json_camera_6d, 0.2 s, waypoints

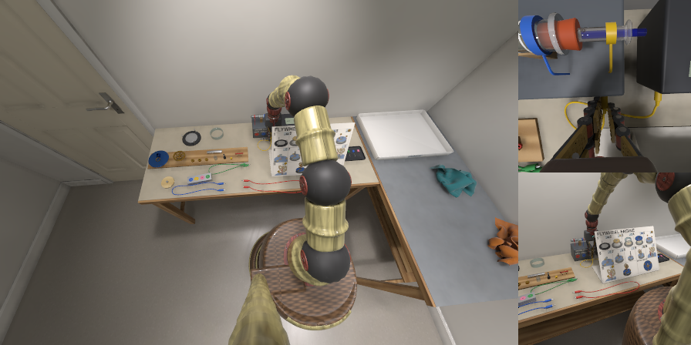R 77 -227 1093, 0 45 89, 100 -7 4, 10. Base. Camera 926, 0 -45 -89
{"arm": {"position": [0.077, -0.227, 1.093], "rotation": [-0.085, -0.891, 0.446, 0.996, -0.074, 0.041], "gripper": 0.010}, "base": [0.000, 0.000, 0.000]}

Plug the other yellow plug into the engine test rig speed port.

{"arm": {"position": [0.076, -0.232, 1.095], "rotation": [-0.085, -0.892, 0.443, 0.996, -0.074, 0.041], "gripper": 0.000}, "base": [0.000, 0.000, 0.000]}
